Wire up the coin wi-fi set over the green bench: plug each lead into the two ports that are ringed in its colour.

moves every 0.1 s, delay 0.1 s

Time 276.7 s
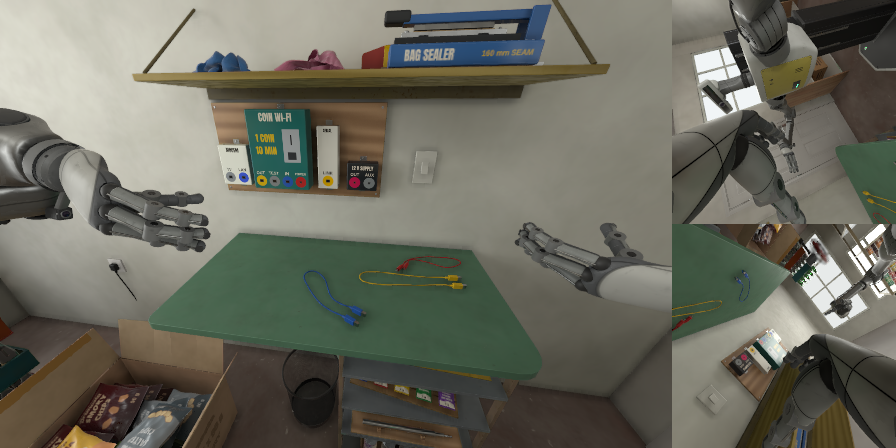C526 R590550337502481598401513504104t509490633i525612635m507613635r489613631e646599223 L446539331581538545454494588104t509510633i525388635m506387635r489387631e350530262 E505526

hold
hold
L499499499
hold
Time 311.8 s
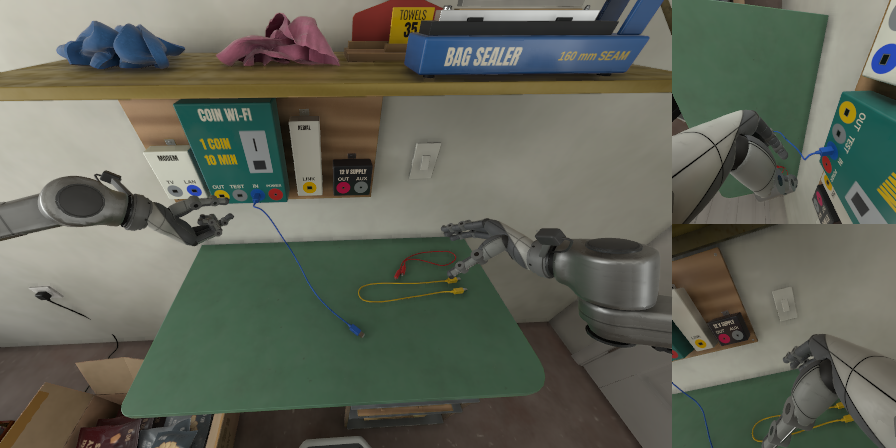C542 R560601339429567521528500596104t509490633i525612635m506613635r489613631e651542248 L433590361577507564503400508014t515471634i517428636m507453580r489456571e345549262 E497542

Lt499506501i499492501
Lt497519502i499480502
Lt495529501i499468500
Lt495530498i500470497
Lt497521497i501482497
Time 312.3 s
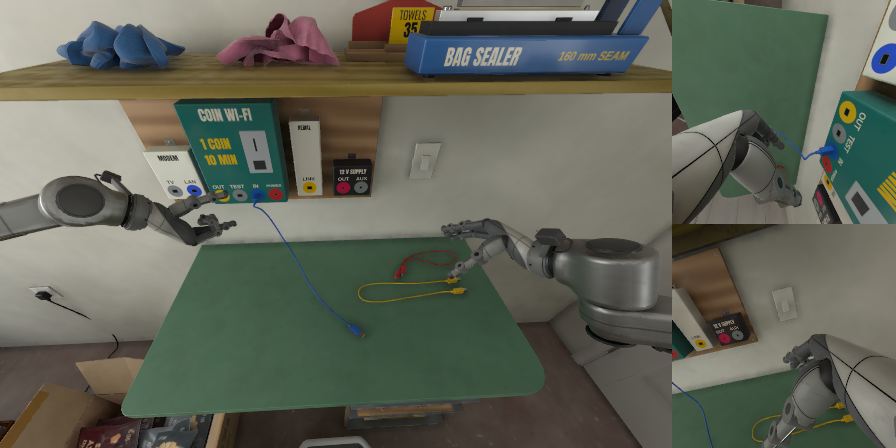C542 R560601339429567521528500596104t509490633i525612635m507613635r489613631e651542248 L433590361577507564503400508052t511495636i515400637m507453580r489456571e345549262 E497542

hold
hold
hold
L502503493498498497500t500497500i500505501
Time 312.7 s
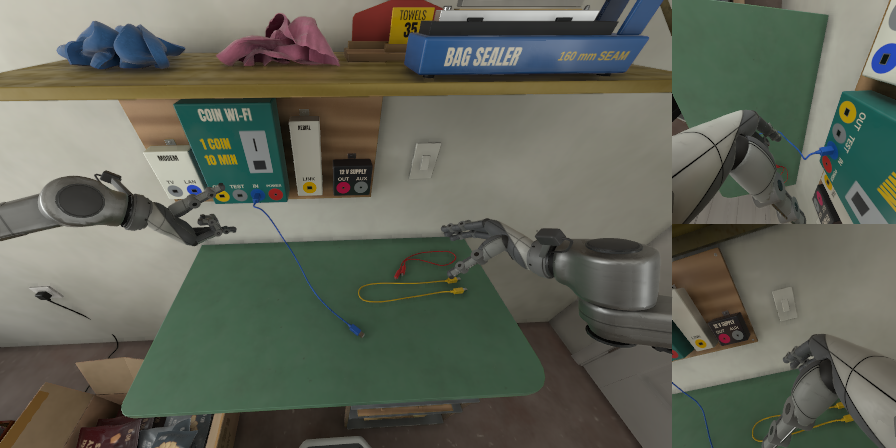C542 R560601340429567521528500596104t509490633i525612635m507613635r489613631e651542248 L433590361577507564503400508073t509510633i516388634m507453580r489456571e345549262 E497542

L505509487495496493500t501493501i500509501
L508515479492493489500t502491501i500511501
L510520473489491486500t502490500i500510500
L513523470486489484500t502490500i500510498
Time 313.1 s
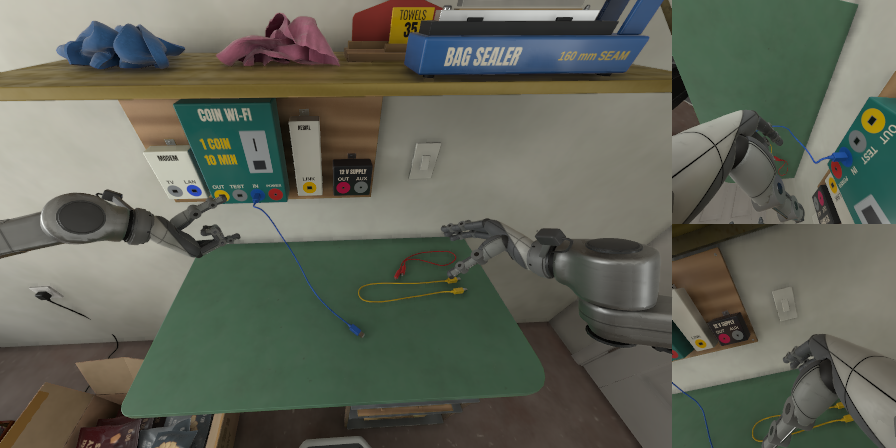C542 R560601339429567521528500596104t509490633i525612635m506613635r489613631e651542248 L435595355572504569490402516059t510501634i516399636m507453580r489456571e345550260 E497542

L515524470485489483500t502490497i500510494
L516524472483490483500t502491494i500510491
L516524474482490483500t502490491i500509490
L517523476481491484500t502491491i500509494
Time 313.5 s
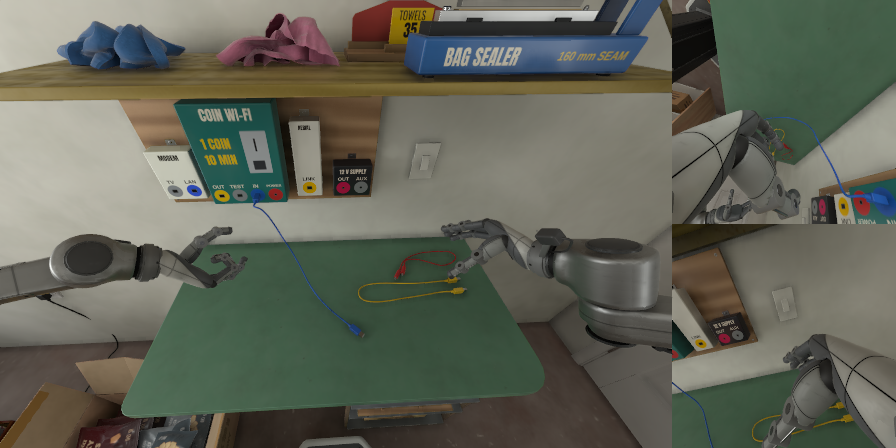C542 R560601340429567521528500596104t509490633i525612635m506613635r489613631e651542249 L441606343561505579462414535038t513488630i516414628m507453580r489456571e344554256 E497542

L517521478480491485500t502490494i501509497
L517520480479492486500t502491497i501509499
L518519482479492487500i501505500
L518518485478492488500t501496500i501504500
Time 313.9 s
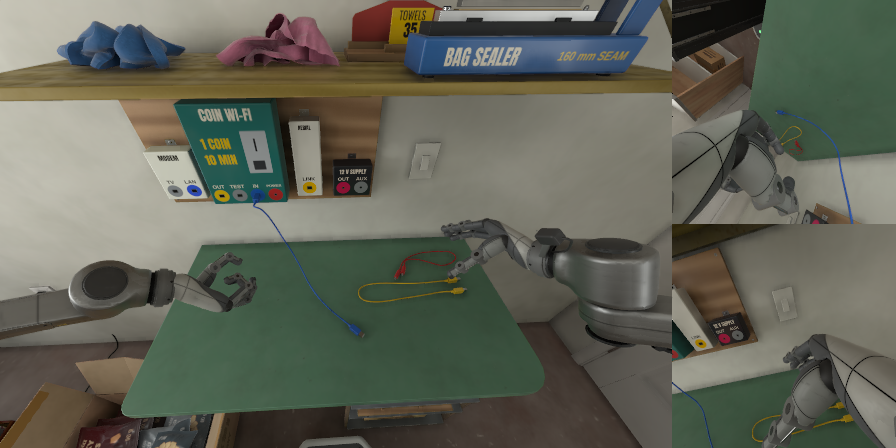C542 R560601340429567521528500596104t509490633i525612635m507613635r489613631e651542249 L448616335552518584440438551021t515476622i517425623m507453580r489456571e344560257 E497542

L518517487478493488500t500497500i500502500
L518517488477493489500t499503500i500503500
L518516490477493490500t500495498i501509497m500500498r500500498
L519515493477493491500t501497500i500499500m500500501r501500500
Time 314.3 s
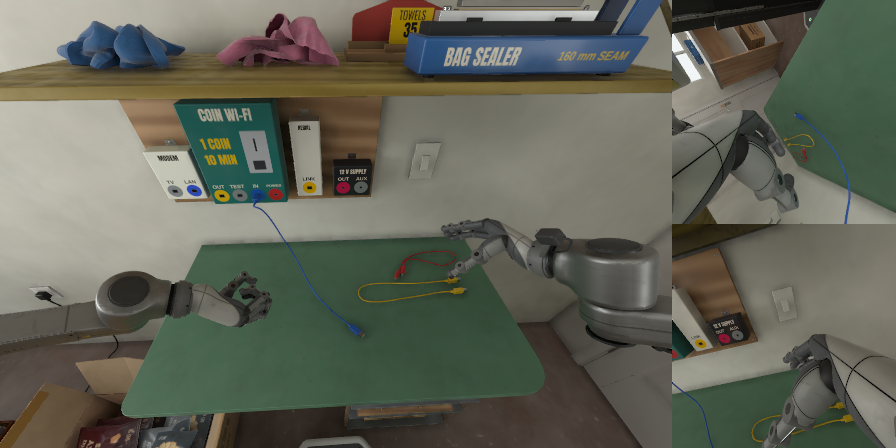C542 R560601340429567521528500596104t509490633i525612635m507613635r489613631e651542249 L456624330547537580425468559018t516475622i518429623m507453580r489456571e345566262 E497542

L519515494476493492500t500494499i500502499m499500500r500500499
L519514495475493493500t500500501i499495502m500500501r500500501
L519513496475492493500
L518513498476492494500m500500501
